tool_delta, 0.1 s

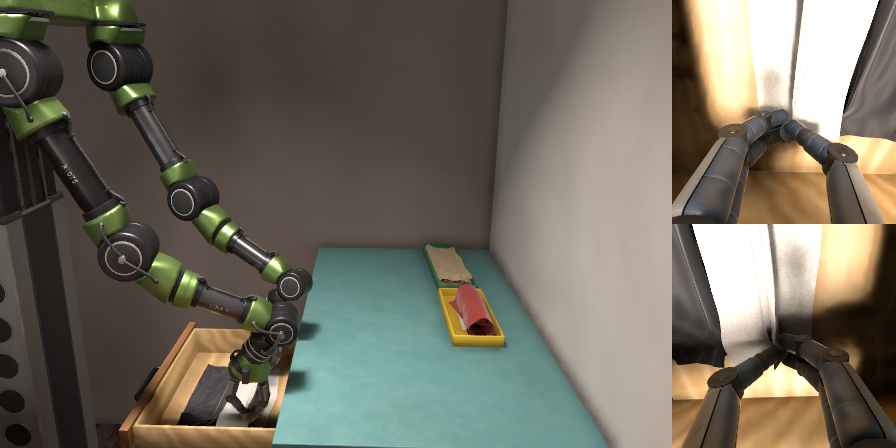R -197 768 1107, -4 100 1, 100 4 -5, 0, tips 0 -9 144, 12 2 146, -12 3 146. L -184 768 1322, -4 100 0, -100 -4 6, 0, tips 0 9 145, 12 -4 147, -12 -4 147. Base. Camera 1491, 0 28 96, 100 1 0

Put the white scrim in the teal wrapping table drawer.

R499506501502499500500t500522488i500484491m500483491 L500494501499500500501t500476486i500520489m500518490 B500500500
